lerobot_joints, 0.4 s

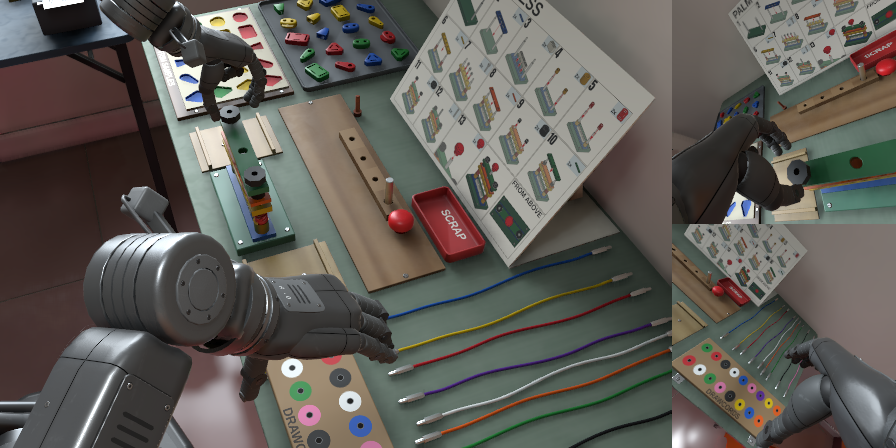R joints 126 73 -94 128 -96 74 -137, 438 -256 246, 0 0 -100, 97 25 0, 96, tips 15 -12 123, 21 106 124, 4 106 125, -13 107 122, -28 104 102. L joints 114 64 -103 132 57 -85 91, 454 259 142, 0 0 -100, -94 -34 0, 46, tips 16 -13 125, 24 -74 125, 6 -74 125, -10 -40 66, -22 -39 59. Torso joints 175. Camera 377 -574 784, 18 64 -74, 96 -28 -1
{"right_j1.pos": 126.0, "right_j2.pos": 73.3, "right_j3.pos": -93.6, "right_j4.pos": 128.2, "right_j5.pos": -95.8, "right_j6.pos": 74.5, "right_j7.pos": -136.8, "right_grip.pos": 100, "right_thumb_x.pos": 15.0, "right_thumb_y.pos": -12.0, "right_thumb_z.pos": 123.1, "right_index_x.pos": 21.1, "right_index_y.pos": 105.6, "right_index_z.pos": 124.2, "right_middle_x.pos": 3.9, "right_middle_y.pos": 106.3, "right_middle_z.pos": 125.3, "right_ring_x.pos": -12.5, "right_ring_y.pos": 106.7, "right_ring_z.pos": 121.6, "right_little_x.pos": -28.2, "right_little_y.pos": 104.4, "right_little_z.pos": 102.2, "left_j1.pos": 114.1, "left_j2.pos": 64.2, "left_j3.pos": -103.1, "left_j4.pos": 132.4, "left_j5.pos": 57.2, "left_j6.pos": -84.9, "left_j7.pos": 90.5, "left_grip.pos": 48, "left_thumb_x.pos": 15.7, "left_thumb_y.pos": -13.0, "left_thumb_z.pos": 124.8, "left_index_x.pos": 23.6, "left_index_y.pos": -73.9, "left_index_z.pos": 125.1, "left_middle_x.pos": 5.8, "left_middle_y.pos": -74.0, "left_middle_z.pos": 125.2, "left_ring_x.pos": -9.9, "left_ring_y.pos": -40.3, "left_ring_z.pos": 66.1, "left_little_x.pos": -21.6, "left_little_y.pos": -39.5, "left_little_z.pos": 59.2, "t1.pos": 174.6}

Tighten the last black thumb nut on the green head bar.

{"right_j1.pos": 126.0, "right_j2.pos": 73.3, "right_j3.pos": -93.6, "right_j4.pos": 128.2, "right_j5.pos": -95.7, "right_j6.pos": 74.4, "right_j7.pos": -136.9, "right_grip.pos": 100, "right_thumb_x.pos": 14.9, "right_thumb_y.pos": -12.0, "right_thumb_z.pos": 123.1, "right_index_x.pos": 21.1, "right_index_y.pos": 105.6, "right_index_z.pos": 124.3, "right_middle_x.pos": 3.9, "right_middle_y.pos": 106.3, "right_middle_z.pos": 125.3, "right_ring_x.pos": -12.6, "right_ring_y.pos": 106.7, "right_ring_z.pos": 121.6, "right_little_x.pos": -28.2, "right_little_y.pos": 104.3, "right_little_z.pos": 102.2, "left_j1.pos": 113.2, "left_j2.pos": 62.4, "left_j3.pos": -102.6, "left_j4.pos": 127.5, "left_j5.pos": 57.1, "left_j6.pos": -83.1, "left_j7.pos": 88.1, "left_grip.pos": 36, "left_thumb_x.pos": 15.1, "left_thumb_y.pos": -24.7, "left_thumb_z.pos": 123.4, "left_index_x.pos": 23.6, "left_index_y.pos": -73.3, "left_index_z.pos": 125.1, "left_middle_x.pos": 5.7, "left_middle_y.pos": -74.1, "left_middle_z.pos": 125.1, "left_ring_x.pos": -9.9, "left_ring_y.pos": -40.4, "left_ring_z.pos": 65.8, "left_little_x.pos": -21.4, "left_little_y.pos": -39.5, "left_little_z.pos": 59.2, "t1.pos": 174.5}
